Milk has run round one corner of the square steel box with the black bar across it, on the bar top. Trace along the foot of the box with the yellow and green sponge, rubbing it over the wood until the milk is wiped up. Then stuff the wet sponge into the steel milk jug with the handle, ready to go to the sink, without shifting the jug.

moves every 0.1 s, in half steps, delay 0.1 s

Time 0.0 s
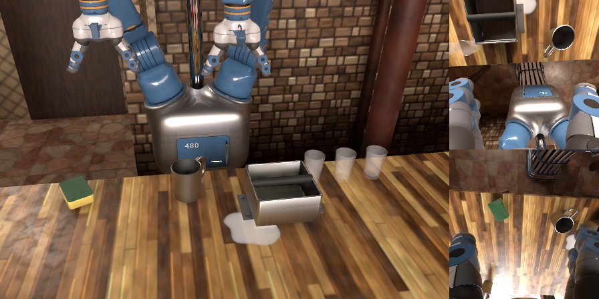C530 R427573470500600500599500515115t500428616i515570617m485570617e408520545 L505577475500600500401500485115t500572616i515429617m485429617e531521548

hold
R493514496504498499500t500505500i500495500m500495500 L517500508
R484538486508492498500 L544500517
R475564476514486496500i500496500m500496500 L573498526
R469582469518482497500t500504499i500496499m500496499 L594498533
R463592464520480497500t500504500i500496500m500496500 L606500538
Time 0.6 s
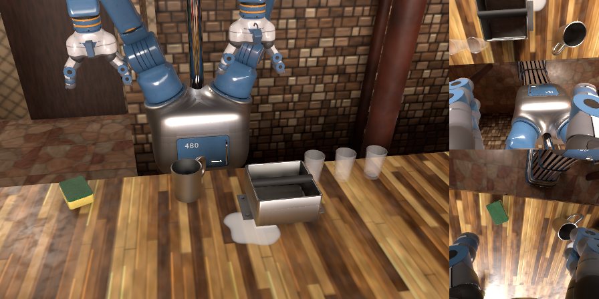C530 R423584466502600508597497522109t500433616i515565618m485565618e408521540 L517577479500600500401500485115t500572616i515429617m485429617e535520553

R460594465520480497500i500498500m500498500 L608500539
R460596465518480499500t500507502i500495501m500495501 L606498540
R460596465518480499500t500502500i500498500m500498500 L606498540
R462594465520480499500t500506501i500495501m500495501 L608500539
R462594465519478501500t500498499i500501499m500501499 L608500539
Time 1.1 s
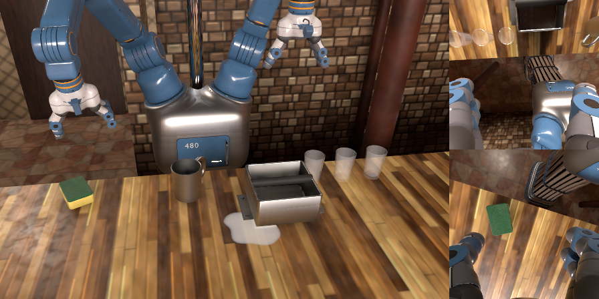C530 R412610456500596527591489539098t500439617i515560618m485560618e408534518 L547577490500600500401500485115t500572616i515429617m485429617e544519566

R462594465519478501500t500498499i500501499m500501499 L606498540
R462592467519478503500 L606498540
R467580471516482504500 L592498535
R475560478511486503500 L569500527
R484536488506490500500 L542500518
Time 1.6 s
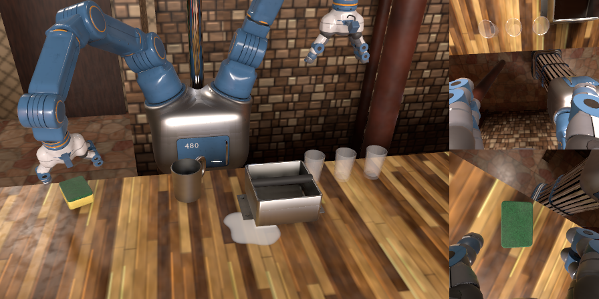C530 R403634447492590543583482553100t500438616i515560617m485560617e409557498 L574577499499600500401499485115t500572616i515429617m485429617e549519573

L517500508
hold
hold
hold
hold
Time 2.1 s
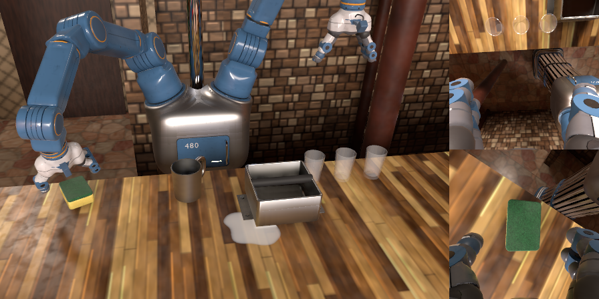C530 R401637446491589545581480555100t500438616i515560617m485560617e409562495 L578577501500600500401500485115t500572616i515429617m485429617e549520573

R502522501t500503500i500496500m500496500
R504546507t500509500i500490500m500490500
R505554509t500512500i500487500m500487500
R505552509t500512500i500487500m500487500
R505546509t500512500i500488500m500488500
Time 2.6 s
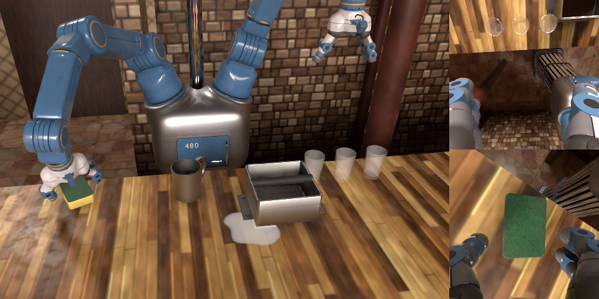C530 R402646447491589545581481555082t500447616i515551617m485551617e409565494 L577577501500600500401500485115t500572616i515429617m485429617e549520573

R503538510t500512500i500488500m500488500
R502520506t500512500i500488500m500488500
Rt500512500i500488500m500488500
Rt500512500i500488500m500488500
R501504502t500503500i500498500m500498500
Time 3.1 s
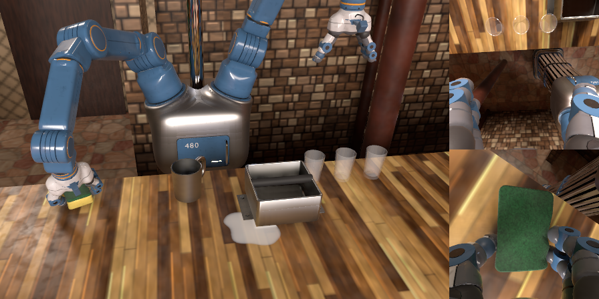C530 R403652449490589544581481555053t500461616i515536618m485536618e409567493 L577577501500600500401500485115t500572616i515429617m485429617e549520573

Rt500508498i500494499m500494499
R501504502t500512496i500490497m500490497
Rt500513496i500489497m500488497
hold
Rt500509497i500492498m500491498
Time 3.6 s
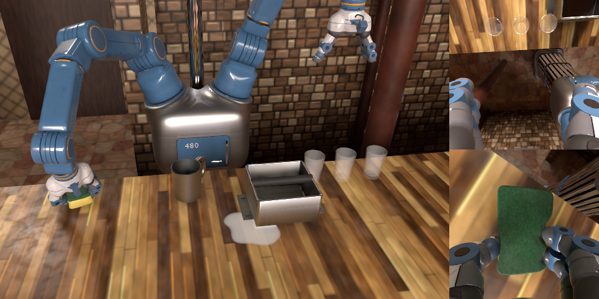C530 R403653449491589545581481555039t500469615i516530617m485531617e409568493 L577577501500600500401500485115t500572616i515429617m485429617e549520573

hold
Rt500508498i500493498m500492498
hold
Ri499493498m499492498
Rt500507497
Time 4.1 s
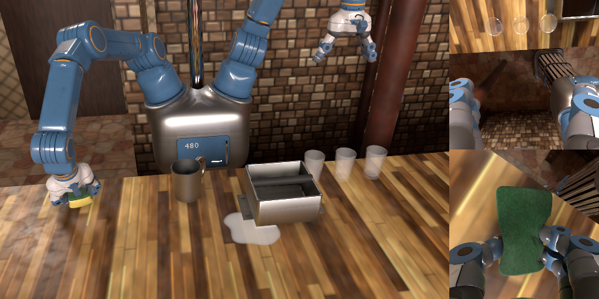C530 R403653449491589545581481555033t500472614i516527616m486528617e409568493 L577577501500600500401500485115t500572616i515429617m485429617e549520573

Rt500507497
Rt500507498
Rt500506498
hold
R502496499t500505498i500496499m500494498
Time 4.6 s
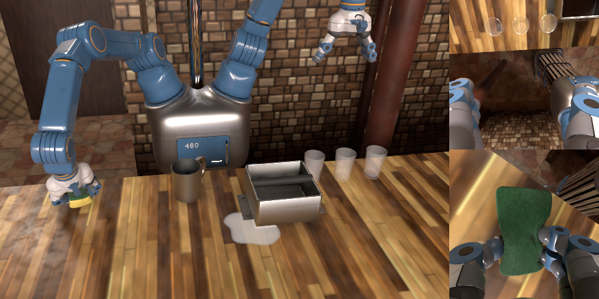C530 R403653449491589545581480555031t500473614i516526616m485527617e409568493 L577577501500600500401500485115t500572616i515429617m485429617e549520573

R509472494500504500500t500504499m500495499
R519444485500510500500i500497500
R527416478500516500500t500501500i500498500m500497499
R535398476499518498500t500500501i500499500m500498499
R542396472499522498500t500501500
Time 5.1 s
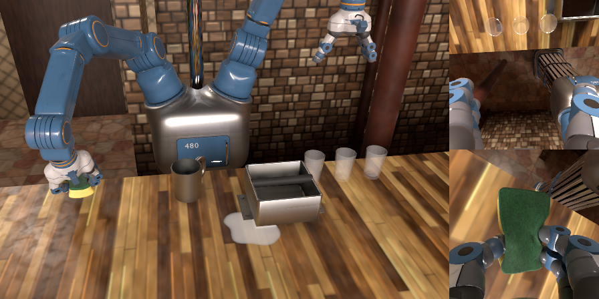C530 R408639445495589545586480548034t500471615i516527617m485528617e411565493 L577577501500600500401500485115t500572616i515429617m485429617e549520573

R552402469499528498500
R572420466499534496500
R588440464499542496500m500495499
R600462463497548497500t500506498i500496499
R608482463497552495500t500507497m500493498
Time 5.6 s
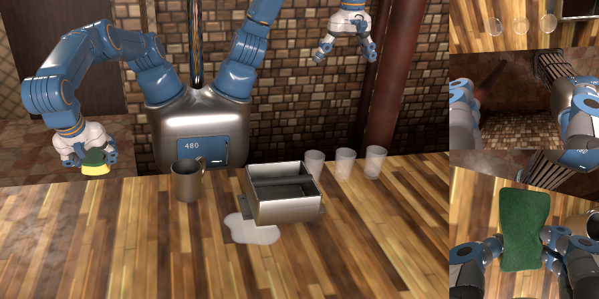C530 R426617436512590542596479519038t500469616i516528617m485530618e419567491 L577577501500600500401500485115t500572616i515429617m485429617e549520573

R611494466494554493500t500507498
R611498466492554494500m500494498
R613498465495554495500
R613500465499554496500t500505499
R612500463497552497500t500504499i500497499m500496499
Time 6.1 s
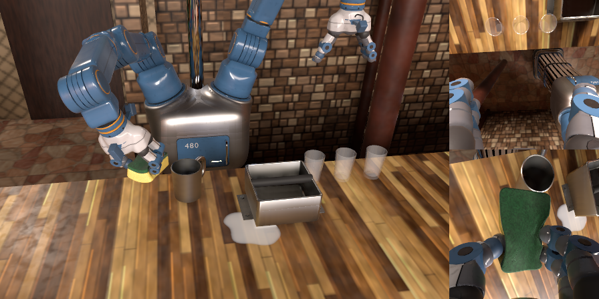C530 R456615426533590527593475472035t500470616i516527617m485529618e429570489 L577577501500600500401500485115t500572616i515429617m485429617e549520573

R612502463495552497500t500503499i500498499
R612502463494554500500t500503499m500497499
R613504465494554500500t500502499
R611514468494554500500m500497499
R608530471494552500500t500504499m500496499
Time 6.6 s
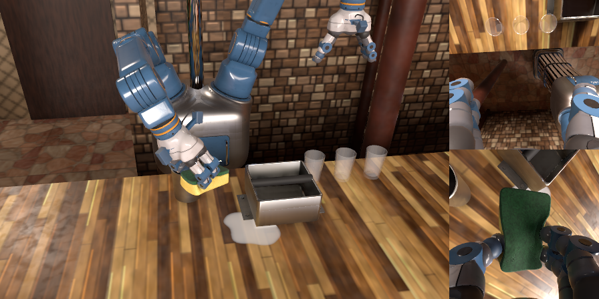C530 R487616417542591504568472432038t500469616i516528617m485530618e443572489 L577577501500600500401500485115t500572616i515429617m485429617e549520573

R599552475494546500500t500507498i500495499m500494498
R589572484494540500500t500508497i500494498m500493498
R575588492494534502500
R562592498496528501500
R546580500498520501500t500505499i500496499
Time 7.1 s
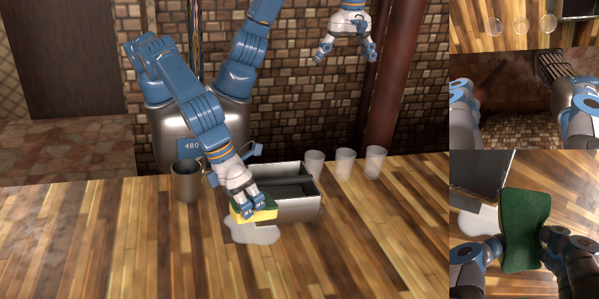C530 R511634413539591485538469413035t500470615i515527617m485529618e457577491 L577577501500600500401500485115t500572616i515429617m485429617e549520573

R531562500498514501500i500497499m500495498
R515534500t500504499i500498499m500496499
R504510501t500503499m500497499
hold
Ri500498500
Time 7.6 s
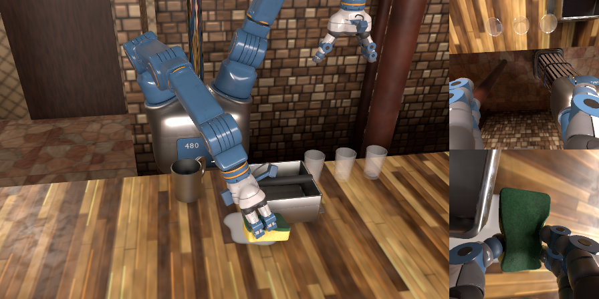C530 R517644413537591481530469410036t500469616i515527617m485529618e462584492 L577577501500600500401500485115t500572616i515429617m485429617e549520573

R498502501
R499514504
R501528510502500501500
R499532511504500501500
R498530509
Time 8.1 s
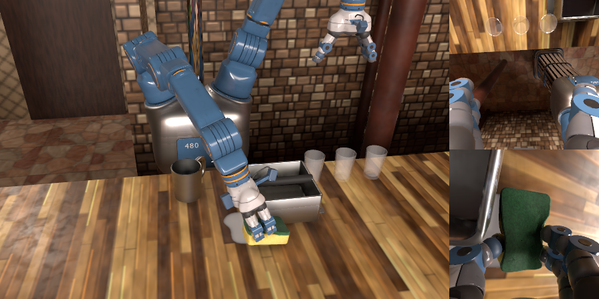C530 R517649414537591482531470410037t500469616i515529618m484529618e462584492 L577577501500600500401500485115t500572616i515429617m485429617e549520573

R500518506
R499506502501500502500
R485500500502502501500
R471500500504504499500
R460500498502506499500
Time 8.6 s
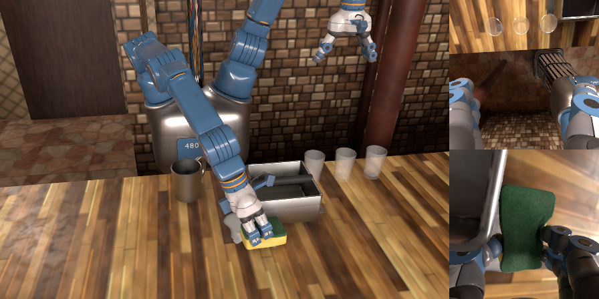C530 R515652415537592484530472409038t500469616i515529618m485530618e462585491 L578577501500600500401500485115t500572616i515429617m485429617e549520573

R459500501500510500500
R459500503501512502500
R463500508501510502500
R470500519500510500500
R476500527500510500500
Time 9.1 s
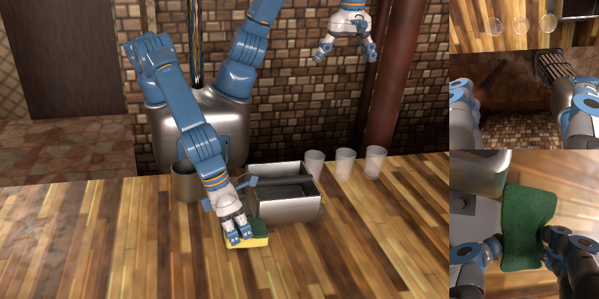C530 R505652416535592481521472406038t500469616i515529618m485530618e455575491 L578577501500600500401500485115t500572616i515429617m485429617e549520573

R483500536501510502500
R487500537501508502500
R484500525
R476500513t500505499m501495499
R472500505502500499500i501495498
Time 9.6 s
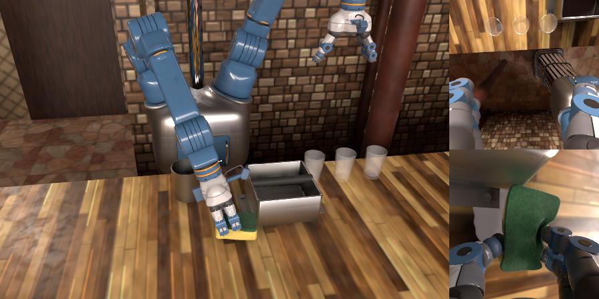C530 R500652423533592478515472405038t500469616i515529618m484530618e451563494 L578577501500600500401500485115t500572616i515429617m485429617e549520573

R472500503t500504499i500496499
R481498513499502504500m500495499
R491498529498502509500
R495496536498502509500
R494498533500502508500t500503499
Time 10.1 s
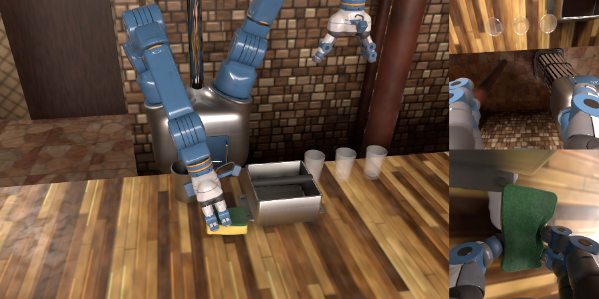C530 R494651427530593477514472405038t500469616i515529618m485530618e449558496 L577577501500600500401500485115t500572616i515429617m485429617e549520573

R497498519i500497499m500496498
R500500506501500502500t500502499
R500500500
Rt500504499i500496499m500495499
hold
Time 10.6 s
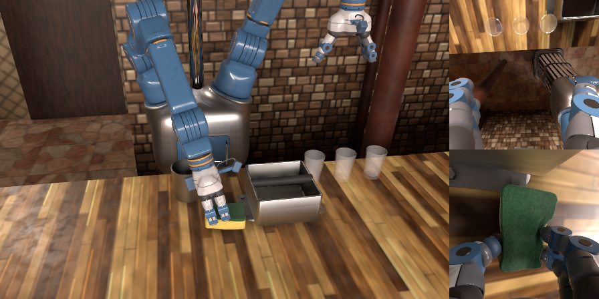C530 R494651431527593477514473405039t500468616i515529618m485530618e450554499 L577577501500600500401500485115t500572616i515429617m485429617e549520573

Rt500506499
R499500498
R503502487501498496500
R503504474501496489500t500504499
R503506466502496485500
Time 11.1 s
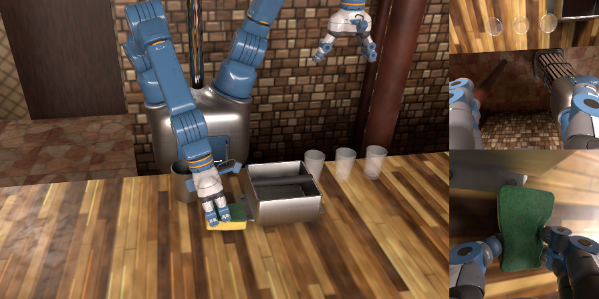C530 R494651429530593478515473405038t500469616i515529618m485530618e450556498 L578577501500600500401500485115t500572616i515429617m485429617e549520573

R506506467502496485500
R515504479501496489500
R525502491i500497499m500496499
R531502498t500503499
R530502496m500497499
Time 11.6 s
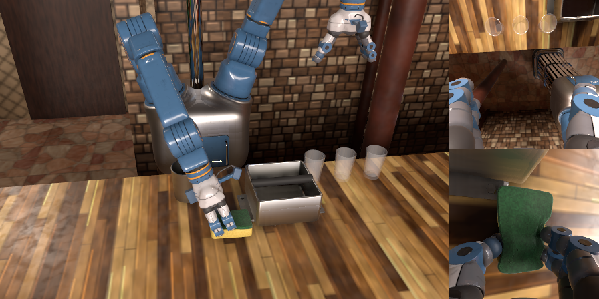C530 R498652423539590480515473405038t500469616i515529618m485530618e446563493 L577577501500600500401500485115t500572616i515429617m485429617e549520573

R517502479500496500500
R507502463500492500500
R509502456500490500500t500504499m500496499
R518502460498490501500t500506498i500496498m500495498
R532502473498490501500m500494498
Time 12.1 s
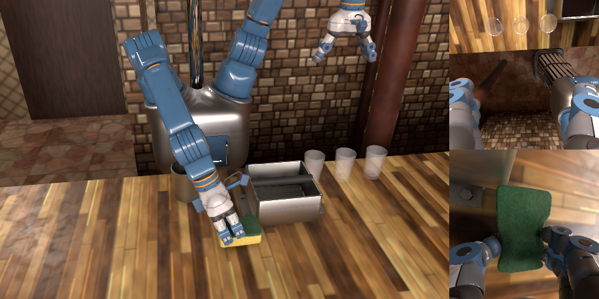C530 R502652415540590483520473406039t500468616i515529618m485530618e450573490 L577577501500600500401500485115t500572616i515429617m485429617e549520573

R544502486498490501500
R550500495494488502500t500507498i500495499m500493498
R550500501490490503500t500509497i500493498m500492497
R549500505490494503500
R546498508492498502500m500493498
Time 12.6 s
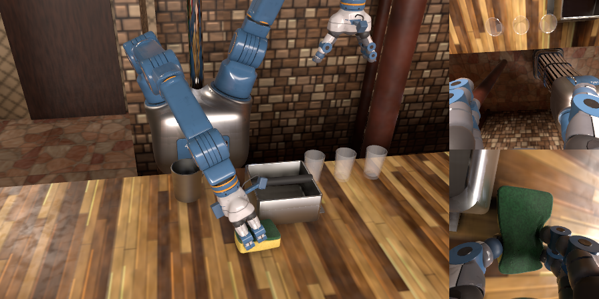C530 R514652412540590482529469410035t500471615i515527617m485528617e458586490 L577577501500600500401500485115t500572616i515429617m485429617e549520573

R528498505494500502500t500504499i500496499m500495499
R511496501t500502500i500498500m500497500
R498472501t500501500i500499500
R496440499m500497499
R494416500498500501500
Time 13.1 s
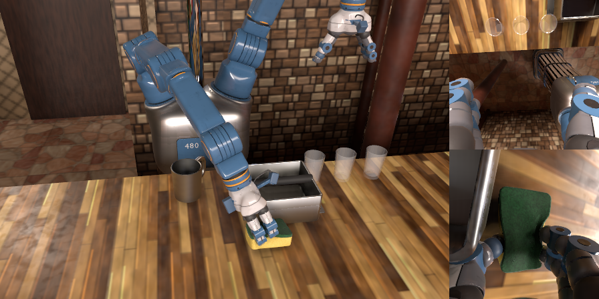C530 R518648413539590480530466411036t500469616i515528618m485529618e462585491 L577577501500600500401500485115t500572616i515429617m485429617e549520573

R496408501494504502500
R501406502483516507500t500503499i500498499m500497499
R508410506471526514500
R515432510463536518500
R522456513460544521500t500505499i500496499m500495499e592446587
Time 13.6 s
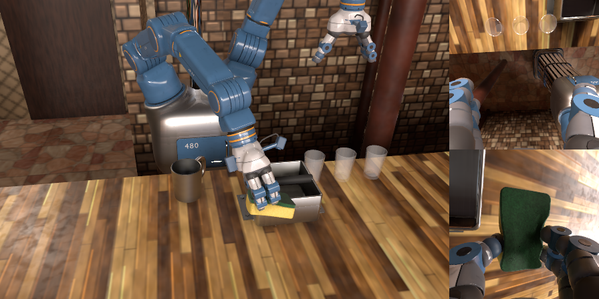C530 R519624413529587460520454414039t500468616i515529618m484530618e463563498 L577577501500600500401500485115t500572616i515429617m485429617e549520573

R519472509464540520500e598482579
R516480506473530516500t500506498m501495498e578506560
R507490502486518508500
hold
Rt500504499i500497499m500496499
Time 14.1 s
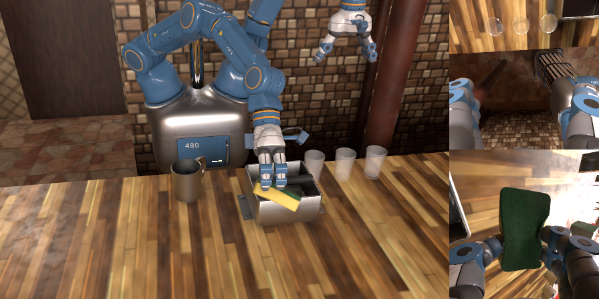C530 R523618415504577436505436423037t500469616i515528618m485529618e483557515 L578577501500600500401500485115t500572616i515429617m485429617e549519573

R500500500498500501500
hold
hold
R477498506512490505500
R450496514524480512500
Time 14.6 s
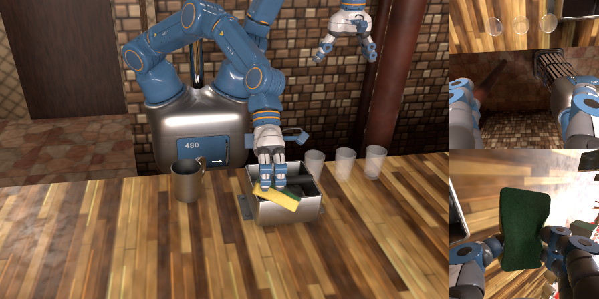C530 R522619416504577437506436423038t500469616i515528618m485530618e483558515 L578577501500600500401500485115t500572616i515429617m485429617e549519573

R431496521532472518500
R425498529537468523500
R429496538539464529500
R438496546536462534500t500504499m500496499
R447496556533460537500
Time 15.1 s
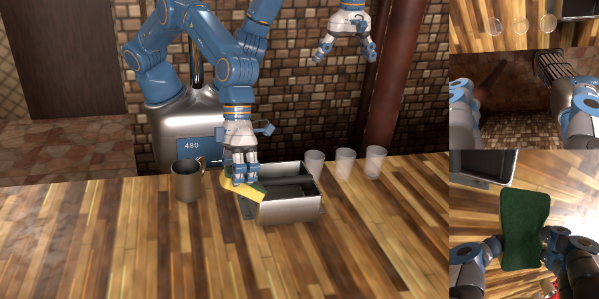C530 R504618423500593464540468414038t500469616i515528618m485530618e469551509 L577577501500600500401500485115t500572616i515429617m485429617e549519573

R458496565529460540500
R466496575526458543500i500498499
R475498577522458542500
R483498569516464535500
R489498553510474528500
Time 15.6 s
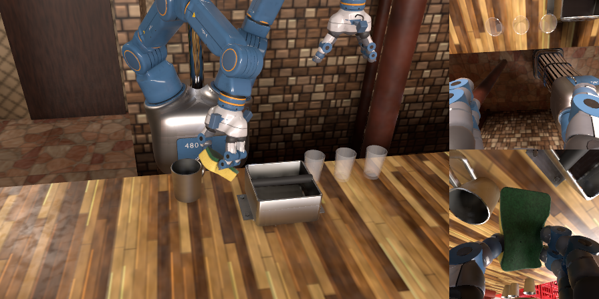C530 R495617441475595482575507434038t500468616i515529618m484530618e468546513 L577577501500600500401500485115t500572616i515429617m485429617e549519573

R493498529505486517500i500497499
hold
R501500502i500496499
hold
hold
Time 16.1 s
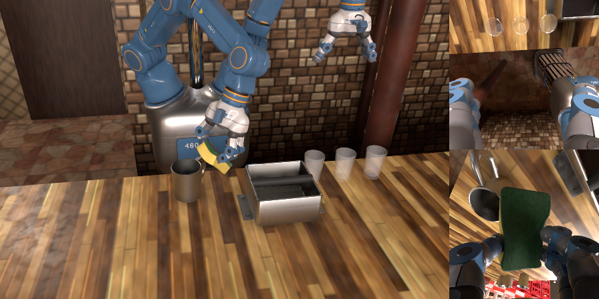C530 R494617446466592482579517441038t500468616i515529618m484530618e470543517 L577577501500600500401500485115t500572616i515429617m485429617e549519573

hold
Ri500497499
R501498502
hold
hold
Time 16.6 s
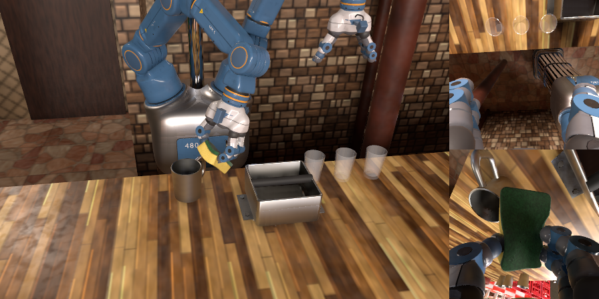C530 R494617446466593482579517441038t500468616i515528618m484530618e470543517 L577577501500600500401500485115t500572616i515429617m485429617e549519573

hold
R491482506489510505500
R481464513476520513500
R475466521468528519500
R472478526465534524500
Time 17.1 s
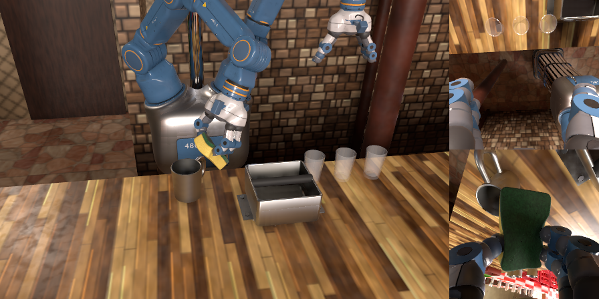C530 R491612448459588475572514432038t500468616i515528618m484530618e471540521 L577577501500600500401500485115t500572616i515429617m485429617e549519573

R471490524465538530500
R471498522466540534500
R470504520468540536500
R471506522473538536500
R473510522477538537500
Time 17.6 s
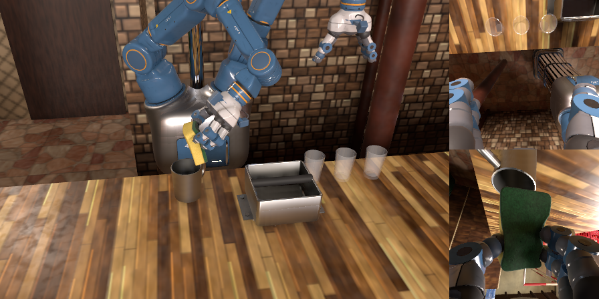C530 R483611455426562472539505408038t500468616i515528618m484530618e485545530 L578577501500600500401500485115t500572616i515429617m485429617e549519573

R476516519480534534500
R484528510489520522500
R493536504
R498538501501502502500e514530496
R501536502e512526497
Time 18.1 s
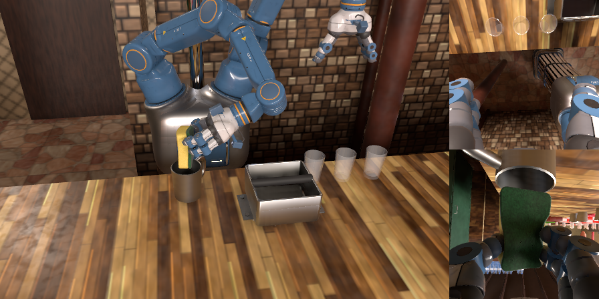C530 R479618458411542482519500402038t500468616i515528618m484530618e494559528 L577577501500600500401500485115t500572616i515429617m485429617e549519573

R501534502
R500532500
R500532500
R500530500
R501518502
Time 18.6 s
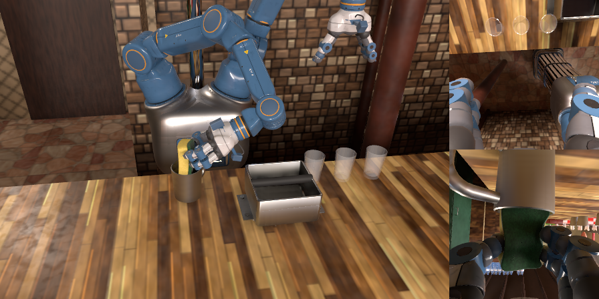C530 R479627458411542483519500402038t500468616i515528618m484530618e497565527 L577577501500600500401500485115t500572616i515429617m485429617e549519573

R501506502
hold
hold
hold
Rt500504499i500498499
